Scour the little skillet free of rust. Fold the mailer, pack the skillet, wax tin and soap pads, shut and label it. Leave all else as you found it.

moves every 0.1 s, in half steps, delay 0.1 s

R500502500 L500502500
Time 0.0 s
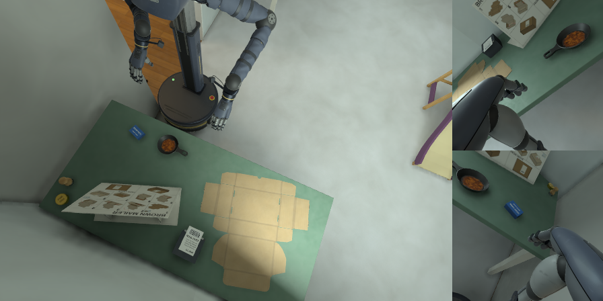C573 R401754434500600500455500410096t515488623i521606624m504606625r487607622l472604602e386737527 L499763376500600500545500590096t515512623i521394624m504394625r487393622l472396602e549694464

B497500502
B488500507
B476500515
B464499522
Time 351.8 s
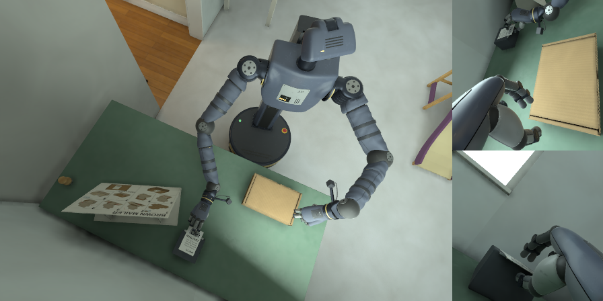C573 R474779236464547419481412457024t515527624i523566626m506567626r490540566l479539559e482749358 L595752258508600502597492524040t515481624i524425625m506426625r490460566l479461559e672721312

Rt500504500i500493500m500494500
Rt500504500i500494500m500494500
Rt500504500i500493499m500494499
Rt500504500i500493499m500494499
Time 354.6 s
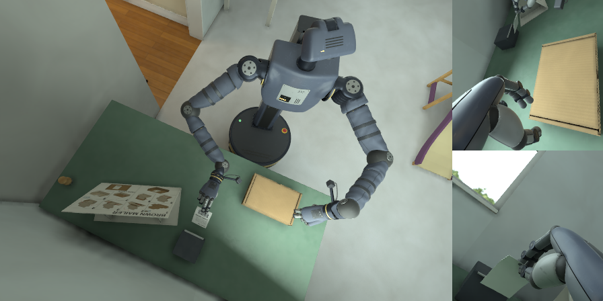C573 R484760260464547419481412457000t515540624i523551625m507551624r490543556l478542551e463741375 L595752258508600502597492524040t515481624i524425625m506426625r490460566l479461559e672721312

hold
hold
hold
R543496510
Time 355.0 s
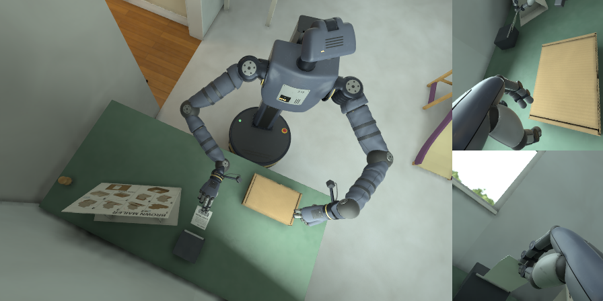C573 R485759260464547419481412457000t515540624i523551625m507551624r490543556l478542551e463741375 L595752258508600502597492524040t515481624i524425625m506426625r490460566l479461559e672721312

R586490521
R605488525e522514472
R602488526e528514466
R600488525e534518465
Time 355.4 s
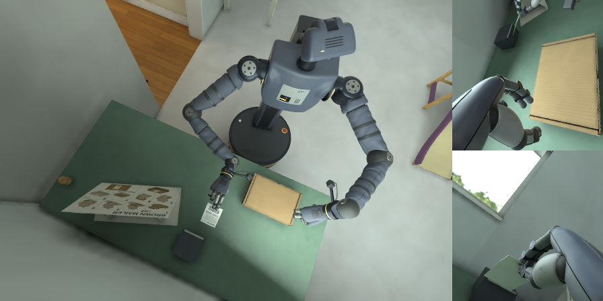C573 R499757264464547419481412457000t515540624i523551625m507551624r490543556l478542551e467744372 L595752258508600502597492524040t515481624i524425625m506426625r490460566l479461559e672721312

R600490525e540520462
R600488525e544520459
R600488525e550520458
R600488525e557522458
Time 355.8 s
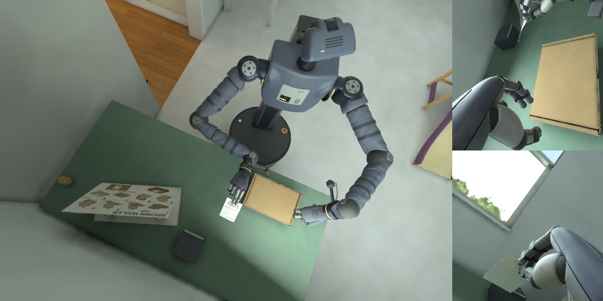C573 R521754269464547419481412457000t515540624i523551625m507551624r490543556l478542551e475749364 L595752258508600502597492524040t515481624i524425625m506426625r490460566l479461559e672721312

R600488525e562520456
R602488526e570518456
R600488525500498500500t499513495i499492497e573514458
R600490525
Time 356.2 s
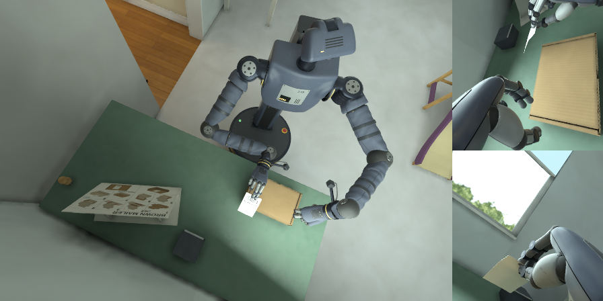C573 R543751275464547419481412457000t515540624i523551625m507551624r490543556l478542551e489753355 L595752258508600502597491524040t515481624i524425625m506426625r490460566l479461559e672721312

R597492525e586532478
R581504522e577534489
R559520515i498494497e559536504
R531540510e537540521 L500502500
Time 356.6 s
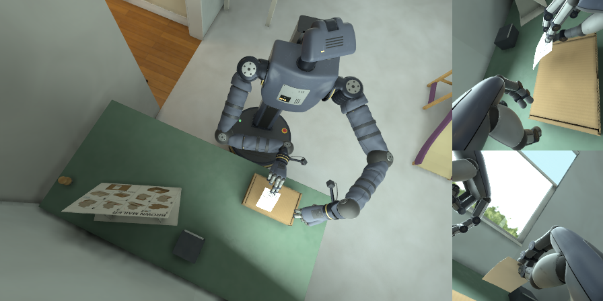C573 R563750281465547419481412457000t515540624i524550625m507551625r490543556l478542551e507759350 L596752258508600502597492524040t515481624i524425625m506426625r490460566l479461559e672721312

R512556507
R503556507
R503546507
R505538510
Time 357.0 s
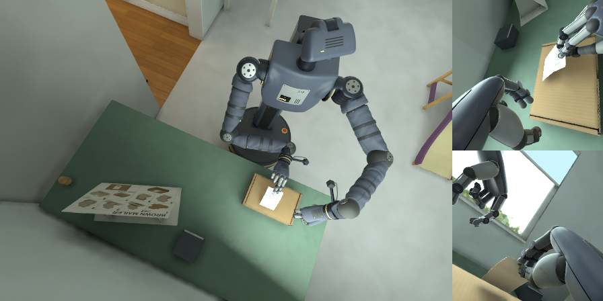C573 R568759282465547419481412457000t515540624i524550625m507551625r490543556l478542551e512767354 L595752258508600502597492524040t515481624i524425625m506426625r490460566l479461559e672721312

R507532516
R507532516
R507532516 L497502501
R504528512e509520520 L485510505500508500500
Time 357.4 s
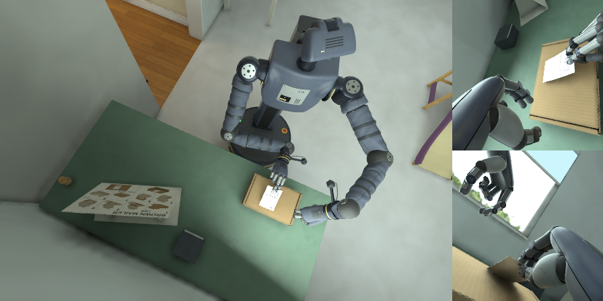C573 R569767285465547419481412457000t515540624i524550625m507551625r490543556l478542551e513770357 L596752258508600502597492524040t515481624i524425625m506426625r490460566l479461559e672721312

R503522507e508522521 L470520510500516500500
R502516504 L454530514500524500500
R501510503 L446534516498528499500
R501510503 L443536516498530499500e452506486
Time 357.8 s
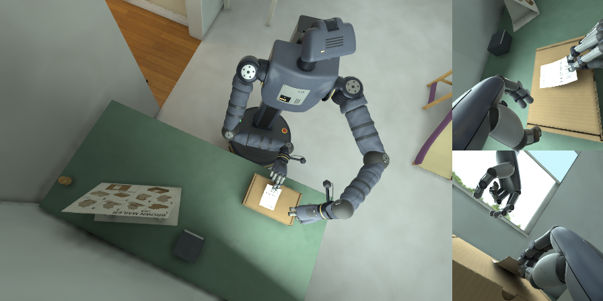C573 R570771287465547419481412457000t515540624i524550625m507551625r490543556l478542551e514774361 L590756260508600501599492513040t515481624i524425625m506426625r490460566l479461559e667723311

R501512503 L443536516500532500500e448508489
R502510501 L444538517500528500500e449514492
R502508501 L446544518500522500500e454516495
L451550519500512500500e463518498
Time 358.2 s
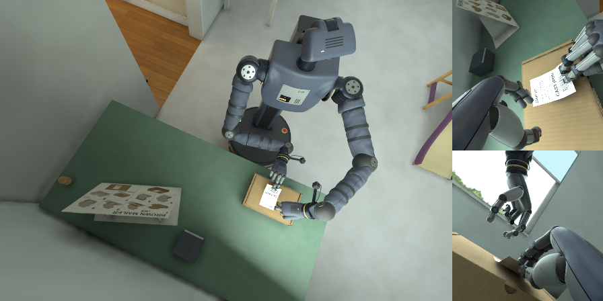C573 R570773287465547419481412457000t515540624i524550625m507551625r490543556l478542551e514774362 L577763263509600499599491491040t515481624i524425625m506426625r490460566l479461559e656726308

L455554519e473522502
L473552514e485520502
R500502500 L490544505
L497526501
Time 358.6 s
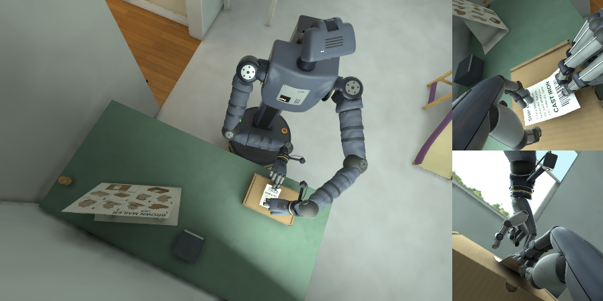C573 R570773288465547419481412457000t515540624i524550625m507551625r490543556l478542551e514775362 L568774267509600499598491485040t515481624i524425625m506426625r490460566l479461559e650731308

L502514501
L503500499
L505488503m500499501
L511486524
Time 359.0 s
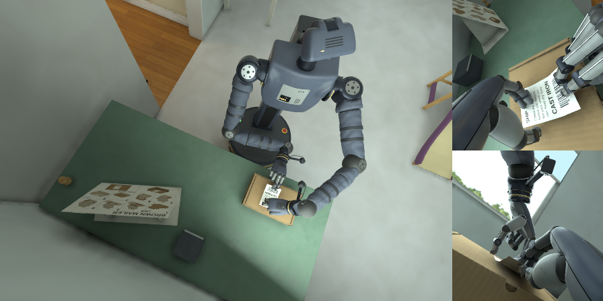C573 R570773288465547419481412457000t515540624i524550625m507551625r490543556l478542551e514775362 L568776267508600498599492486039t515481624i523426625m506426625r490460566l479461559e649732309

L518496539
L514516530
L505528510
L500524500
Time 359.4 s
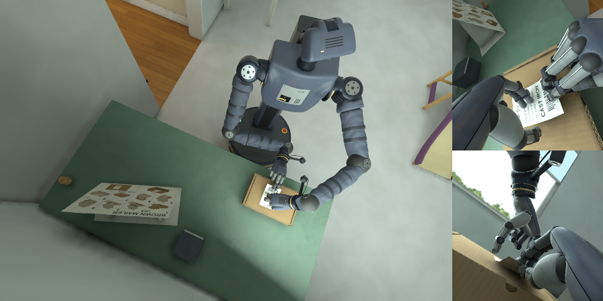C573 R570773288465547419481412457000t515540624i524550625m507551625r490543556l478542551e514775362 L570775273508600498599491486040t515481624i524426625m506426626r490460566l479461559e655732310

hold
Li500498501
Ri498494498m499493496
Rt500510496i499495498m499494497 Li500497501m500498501
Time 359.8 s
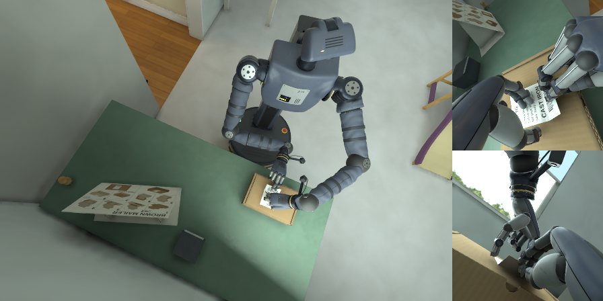C573 R570773288465547419481412457000t515540624i524550625m507551625r490543556l478542551e514775362 L570776273507600498599492485038t515481624i524428625m506427625r490460566l479461559e655733310

R500498500t500503499i500498499m500498499
R500496500t500499500i500501500m500501500 Li500496501
R500496500t500498500i500503500m500503500
R500496500t500498499i500504500m500504500 Li500495501m500497501
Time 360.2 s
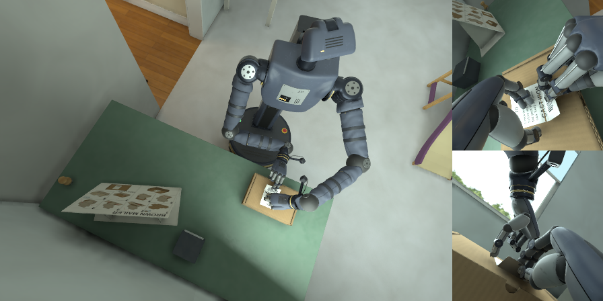C573 R570773287465547419481412457000t515538624i524550625m507551625r490543556l478542551e514775362 L570776273507600498599493485038t515481624i524428625m506427625r490460566l479461559e655733310

R499498497t500498499i500505500m500505500
R499498497t500490499i500514500m500514500r500498504l500498504
R498498499t500480499i500517500m500520500l500499503 Li500495501
R498498499t500479499i500518501r500498507l501498506
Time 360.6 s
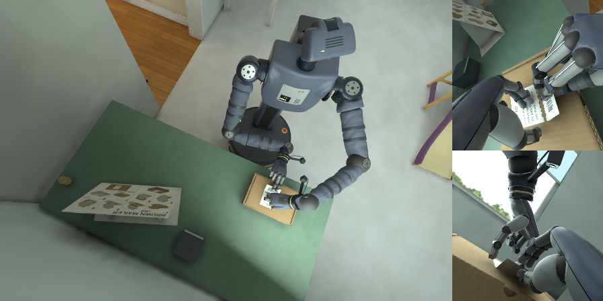C573 R570772287465547419481412457011t515531624i524557625m507558625r490542556l478541552e514774362 L570776273507600498599493485039t515481624i524427625m506426625r490460566l479461559e655733310

R499498497t500483499m500510501l500500503 Li500495501
R499498497t500489499r500500504l500500503 Li500494501
Rr500500502l500500502
R500502500t499494500r500500502
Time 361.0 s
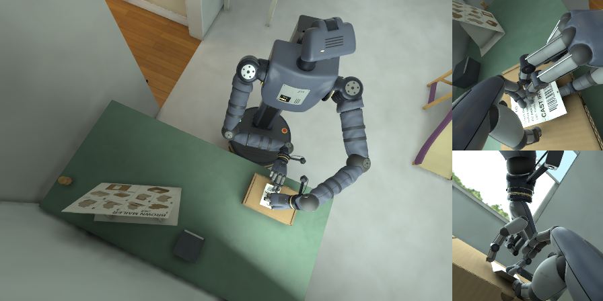C573 R570770287465546419481411458046t515513623i524574626m507575625r490540563l478540557e514774361 L570776273507600498599493485039t515481624i524427625m506426625r490460566l479461559e656733310

R500502500t499495500r500500502
R501502498t499496501l501500501
R499500497t499499501 Lm501497501
R498500499l500499501 Li500493500
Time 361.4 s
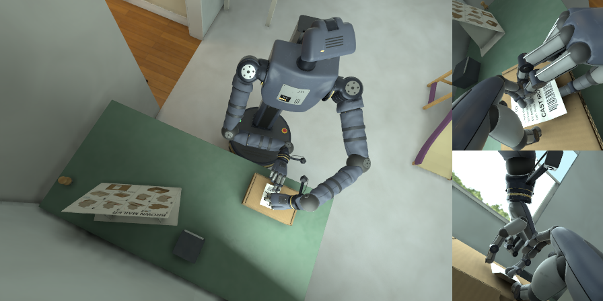C573 R570770287465547419481412457049t515510624i524575626m507575626r490541566l478540558e514774361 L570776273507600498599493485039t515481624i523427625m506426625r490460566l479461559e656733310

R501500506t500502500l500499501
R504502512t499504500
R510500518t499505500 Li501494501m500498502
R512498522
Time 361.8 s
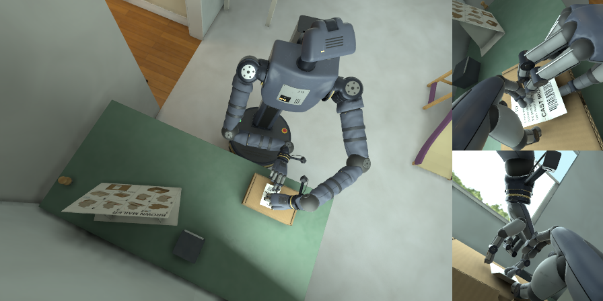C573 R570770287464547419481411457049t516511625i524575626m507575626r490541566l479539560e514774361 L570776273507600498599493485040t515481624i523425625m507426625r490460566l479461559e656733310

R513498525t499504500
R508502517t500504500e508508510 Li500497501
R503504507e506506509
Lm499498501
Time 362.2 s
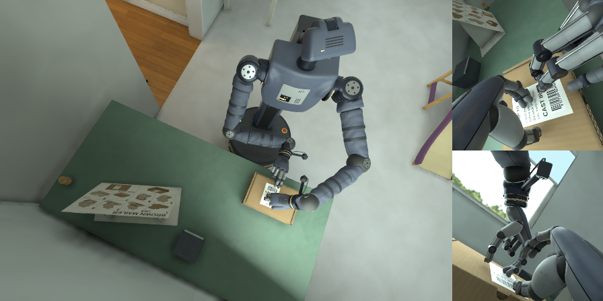C573 R572769292465547419481411457044t515516625i524575626m507575626r490541566l479539560e515776363 L570776273507600498599493486041t515481624i524423626m507425625r490460566l479461559e656733310

Li500498500
L501518498i501499500
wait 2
R499504497 Li501499500m500497501
R500506496 Li501500500
hold
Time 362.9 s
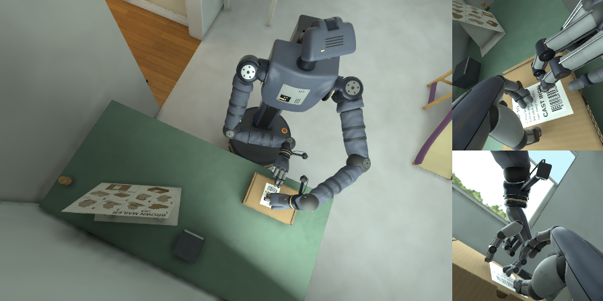C573 R572769293465547419481412457042t515518625i524575626m507575626r490541566l479539560e516776364 L570776273507600498599493486040t515481624i524424625m506426625r490460566l479461559e655733310

R499504497
Li500501501
Lm500496502
R506496513e508510510 L503512499
R520482540e521526530 L503506499m500496501
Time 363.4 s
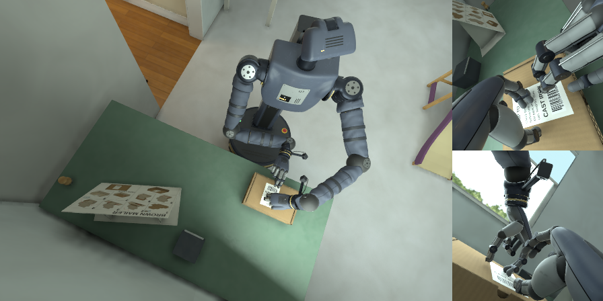C573 R572769293465547419481412457042t515518625i524575626m507575626r490541566l479539560e516776364 L570776273507600498599493486040t515481624i524425626m506426626r490460566l479461559e655733310

R512472557e518534547 L503500499i500501500
R484468556e492524542 L503492499i500502500
R450470549e458508530 L504490509i500501499
R427472542e441506538 L510492530m500502499
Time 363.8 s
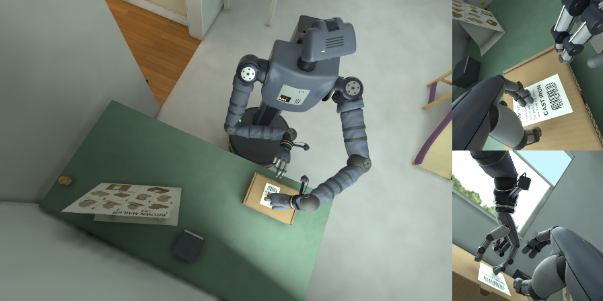C573 R571762304465547419481412457042t515518625i524575626m507575626r490541566l479539560e517782372 L571774273508600498599492486041t515481624i524426626m506422626r490460566l479461559e655732310

R416472540e435506551 L519500545m500503499
R415470539 L524502555m500503499
R415470539 L521512546
R415472539 L510526522
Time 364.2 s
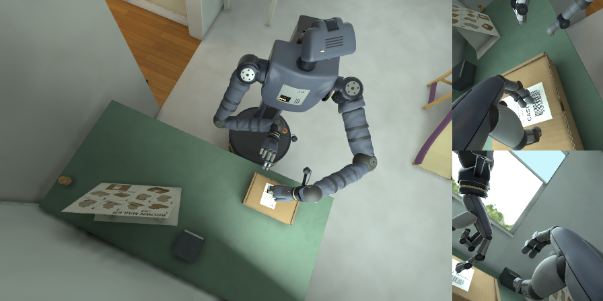C573 R553755313465547419481412457042t515518625i524575626m507575626r490541566l479539560e502782382 L575774283509600498599491486040t515481624i524426625m506425625r490460566l479461559e663733312

R433480529e437478525 L501528506
R467492512e470486507 L500516500
L503506499
L503490499i500498501
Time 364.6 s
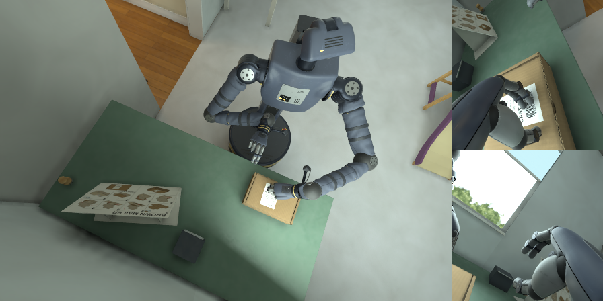C573 R542751318465547419481412457042t515518625i524575626m507575626r490541566l479539560e489778388 L575776285508600498599492486038t515481624i524427625m506427625r490460566l479461559e665735313

L491486506502504504500i500498501m500498501
L471492517503510514500m500499500e494502499
L467510519502510515500i500501500
L482526510i500501500m500501500
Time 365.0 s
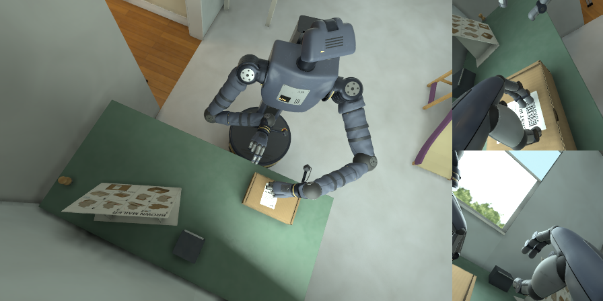C573 R542752317465547419481412457042t515518625i524575626m507575626r490541566l479539560e490779388 L571775287502600499598498481041t515481624i524425626m506425625r490460566l479461559e665735313

L496528502
hold
L502506497
L500492493501500498500
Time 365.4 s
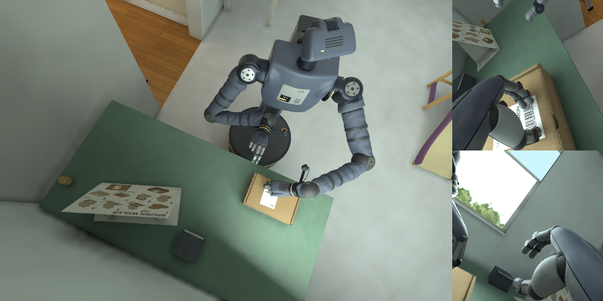C573 R542751318465547419481412457042t515518625i524575626m507575626r490541566l479539560e490779387 L570777288499600499598501480039t515481624i524427626m506426625r490460566l479461559e664737313

L492484479i500499499m500499500
L481486455
L479504454i500499500
L486524473
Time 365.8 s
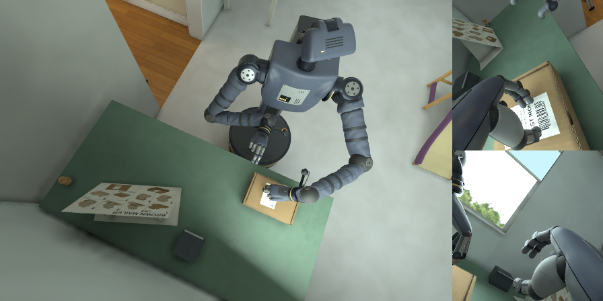C573 R542752317465547419481412457042t515518625i524575626m507575626r490541566l479539560e490779387 L567774281500600500598500480040t515481624i524426625m506425625r490460566l479461559e660736312

L495528490
Li500501500m500501500
L502506497m500500501
L500492493
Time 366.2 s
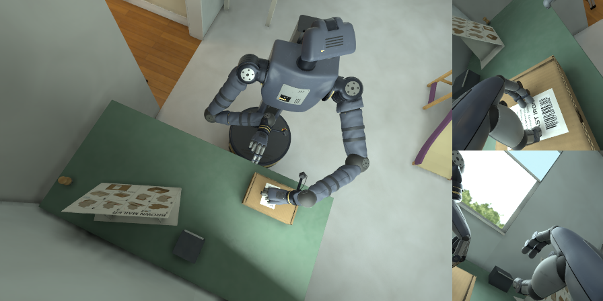C573 R542751318465547419481412457042t515518625i524575626m507575626r490541566l479539560e490779387 L566777279499600500598501480040t516481624i524425625m506425625r490460566l479461559e656737311

L492484479t499500500
L480486457
L479504454
L486524473
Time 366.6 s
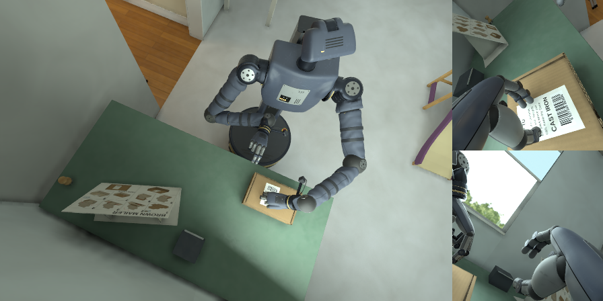C573 R542752317465547419481412457042t515518625i524575626m507575626r490541566l479539560e490779387 L563774273500600500598500480040t515481624i524426625m506426626r490460566l479461559e652735310

L495528490e491498499
Le500496500
L504506498
L504488498
